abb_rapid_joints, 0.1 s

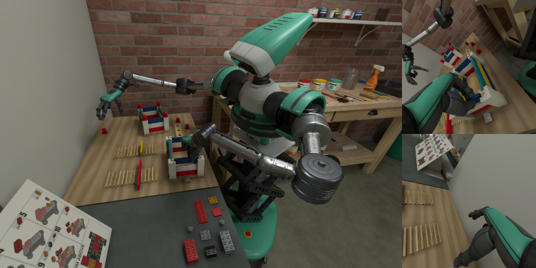R joints 63 65 -30 75 89 -66 -28, 621 -450 952, 16 7 -98, 90 41 17, 96, tips 15 -12 123, 24 104 125, 6 106 125, -10 40 66, -21 39 60. L joints 93 44 -88 120 98 -50 -37, 390 -31 876, 14 -12 -98, 25 97 -8, 3, tips 15 -36 125, 24 -53 126, 6 -56 126, -10 -43 56, -22 -42 51. Torso joints 186. Base. Camera 721 526 1385, -48 -71 -52, -84 54 3
T_ROB_R: MoveAbsJ [63.0,65.2,-30.0,74.6,88.9,-65.9,-28.1], vmax, fine, tool0;
T_ROB_R: g_MoveTo 96.0;
T_ROB_R: Set_thumb [15.2,-12.0,122.9];
T_ROB_R: Set_index [23.5,104.1,124.9];
T_ROB_R: Set_middle [6.0,106.4,125.3];
T_ROB_R: Set_ring [-9.8,39.9,66.2];
T_ROB_R: Set_little [-21.1,38.7,60.0];
T_ROB_L: MoveAbsJ [93.3,43.6,-88.0,120.0,97.9,-49.6,-36.6], vmax, fine, tool0;
T_ROB_L: g_MoveTo 3.1;
T_ROB_L: Set_thumb [15.4,-36.4,124.9];
T_ROB_L: Set_index [23.6,-53.2,125.5];
T_ROB_L: Set_middle [6.5,-55.9,125.7];
T_ROB_L: Set_ring [-10.2,-42.8,55.6];
T_ROB_L: Set_little [-21.9,-41.7,50.8];
Set_torso [186.0];
Set_base [0.0,0.0,0.0];

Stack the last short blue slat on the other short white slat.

T_ROB_R: Set_thumb [15.1,-11.4,122.9];
T_ROB_R: Set_index [23.8,105.7,124.0];
T_ROB_R: Set_middle [5.8,106.7,124.8];
T_ROB_R: Set_ring [-9.9,39.8,66.2];
T_ROB_R: Set_little [-20.9,38.7,60.0];
T_ROB_L: MoveAbsJ [92.1,43.6,-88.7,119.7,96.8,-48.7,-37.2], vmax, fine, tool0;
T_ROB_L: g_MoveTo 0.0;
T_ROB_L: Set_thumb [20.1,-53.5,118.9];
T_ROB_L: Set_index [20.3,-40.5,119.9];
T_ROB_L: Set_middle [6.1,-49.9,123.1];
T_ROB_L: Set_ring [-10.6,-42.3,55.9];
T_ROB_L: Set_little [-21.5,-41.6,50.9];
